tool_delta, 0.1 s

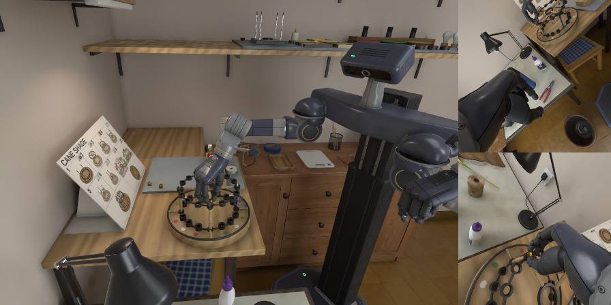R -41 489 669, 0 100 0, -75 0 -66, 8, tips 14 37 124, 24 59 125, 6 59 125, -10 43 56, -22 42 51. L 447 408 503, 0 100 1, 100 0 -6, 7, tips 15 -31 125, 15 -62 125, 6 -44 74, -10 -41 66, -21 -39 59. Base. Camera 639, 1 44 90, 100 -3 0

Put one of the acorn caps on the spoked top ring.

R500500500500500500492t500506499i499496499m500497499r500500500l500500500 L500500500500500500499t500500500i499500500m500500500r500500500l500500500
